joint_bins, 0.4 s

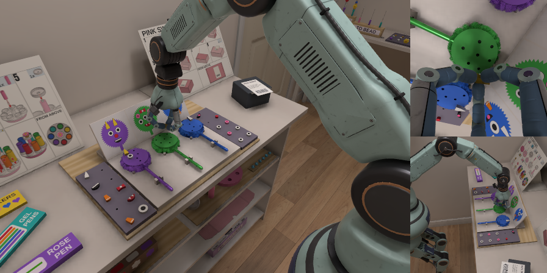R joints 12 41 84 7 46 -7, 556 -114 79, 4 5 -100, 99 -17 3, 8, tips 0 -11 132, 11 6 132, -11 6 132. Torso joints 272. Base. Camera 60 393 606, 44 -65 -62, -80 -59 4

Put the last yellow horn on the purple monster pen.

101 129 127 128 123 160 0 128 128 128 128 128 128 128 128 128 128 128 128 128
